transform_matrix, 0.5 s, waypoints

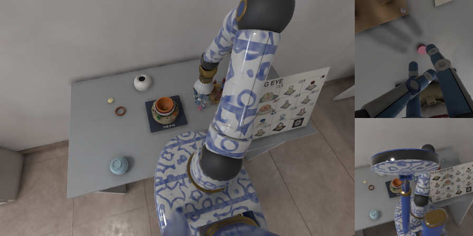R 405 -98 46, -10 5 -99, -67 74 10, 41, tips 0 35 129, 28 17 158, -16 8 156. Base. Head -15 64. Camera 0 135 762, 42 -11 -90, -26 -97 0
matrix: -0.740 -0.666 -0.099 0.405 -0.672 0.739 0.052 -0.098 0.039 0.105 -0.994 0.046; gripper: 0.041; thumb: 0.000 0.035 0.129; index: 0.028 0.017 0.158; middle: -0.016 0.008 0.156
base: 0.000 0.000 0.000
head: -0.262 1.116

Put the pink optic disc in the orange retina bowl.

matrix: -0.740 -0.666 -0.099 0.396 -0.672 0.739 0.052 -0.097 0.039 0.105 -0.994 0.021; gripper: 0.045; thumb: 0.000 0.034 0.130; index: 0.035 0.020 0.158
head: -0.261 1.115
